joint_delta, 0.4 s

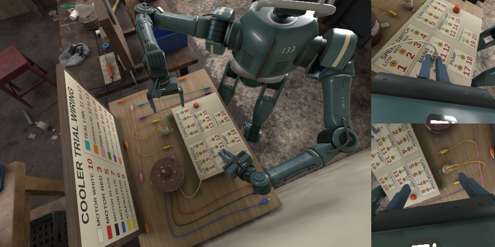R joints 131 75 -117 119 102 -78 8, 418 -301 982, 27 18 -95, 56 -83 0, 110. L joints 75 19 -84 63 131 -76 -85, 486 -23 853, -40 -70 -59, -87 49 2, 12. Torso joints 308. Base. Camera 698 -48 1598, -35 -23 -91, -40 91 -8

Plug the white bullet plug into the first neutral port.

R500501500500500500500500 L484498504490497500477488 B500500500
